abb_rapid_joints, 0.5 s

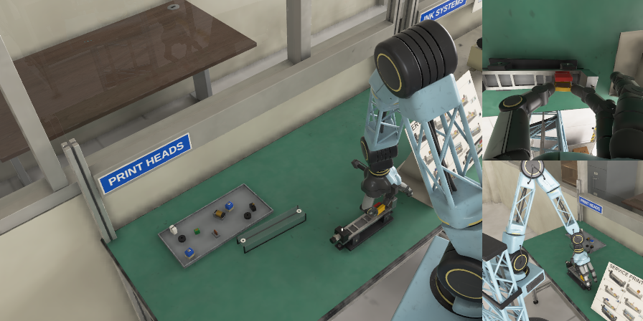R joints -1 22 -37 143 13 18 62, 371 -252 85, -6 -15 -99, -31 -94 16, 28, tips 0 -26 176, 30 95 176, 0 25 178, -30 99 175. Torso joints 478. Base. Camera 52 789 1279, 47 -56 -68, -81 -57 -8
MoveAbsJ [-0.9,22.2,-37.0,142.7,13.2,17.7,62.2], vmax, fine, tool0;
g_MoveTo 28.3;
Set_thumb [0.0,-26.2,175.6];
Set_index [30.3,94.8,176.0];
Set_middle [0.0,25.3,178.1];
Set_ring [-30.3,99.2,174.9];
Set_torso [478.2];
Set_base [0.0,0.0,0.0];

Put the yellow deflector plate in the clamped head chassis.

MoveAbsJ [-0.2,22.9,-36.2,142.6,13.8,17.1,61.8], vmax, fine, tool0;
g_MoveTo 13.2;
Set_thumb [0.0,-16.7,172.4];
Set_middle [0.0,8.3,172.7];
Set_ring [-30.3,98.8,175.0];
Set_base [-0.2,0.0,0.0];
